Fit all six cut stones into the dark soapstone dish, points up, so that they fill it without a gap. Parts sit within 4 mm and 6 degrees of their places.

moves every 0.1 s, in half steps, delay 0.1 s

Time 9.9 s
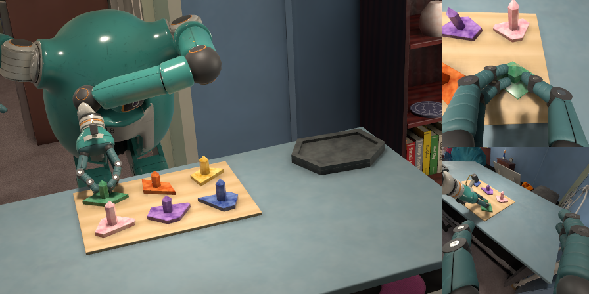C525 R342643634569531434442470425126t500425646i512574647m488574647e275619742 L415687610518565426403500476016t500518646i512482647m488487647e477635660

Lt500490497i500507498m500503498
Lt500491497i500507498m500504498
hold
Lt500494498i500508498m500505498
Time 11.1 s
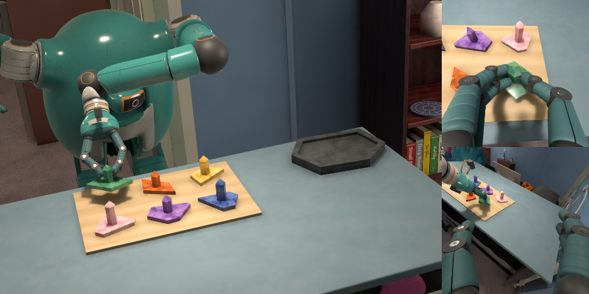C525 R342643634569531434442470424126t500425646i512574647m488574647e275619742 L421676611517565426403500477013t500516645i512484647m488487646e482629662

L607452522500512500500e618464556
L619464525500514500500e633472577
L619476525500514500500e629482591
L621486526500514500500
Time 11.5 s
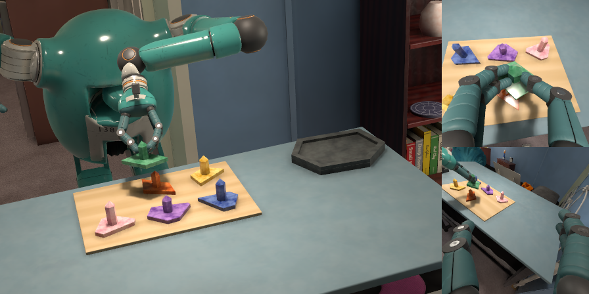C525 R342643634569531435442470424126t500425646i512574647m488574647e275619742 L444666616510565424401500487013t500515645i512484647m488487646e507622674

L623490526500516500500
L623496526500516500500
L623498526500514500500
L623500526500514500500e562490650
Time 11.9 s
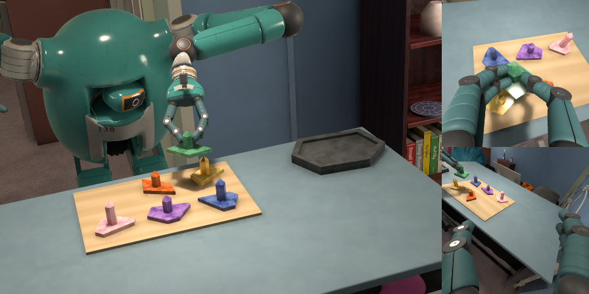C525 R342643634569531435442470424126t500425646i512574647m488574647e275619742 L471665622501565424400500499013t500515645i512484647m488487646e532621700

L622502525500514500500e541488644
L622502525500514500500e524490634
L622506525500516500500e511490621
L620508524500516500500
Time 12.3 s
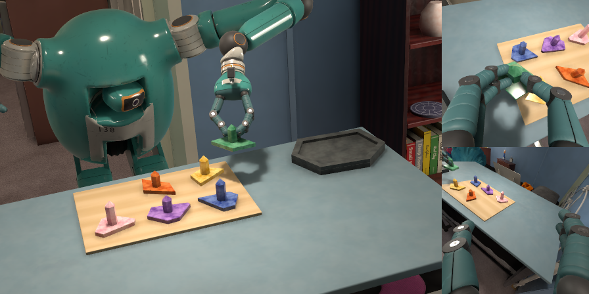C525 R342642634569531434442470424126t500425646i512574647m488574647e275619742 L498666628493565424400500509013t500515645i512484647m488487646e542620731

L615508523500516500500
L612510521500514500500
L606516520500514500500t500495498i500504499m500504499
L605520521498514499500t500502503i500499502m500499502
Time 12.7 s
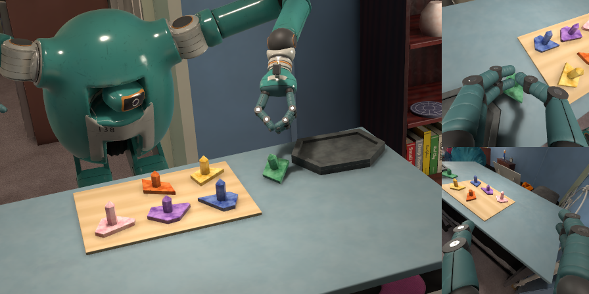C525 R342643634569531434442470425126t500425646i512574647m488574647e275619742 L523668634485565426402499520000t500507642i512492644m488493644e542618749

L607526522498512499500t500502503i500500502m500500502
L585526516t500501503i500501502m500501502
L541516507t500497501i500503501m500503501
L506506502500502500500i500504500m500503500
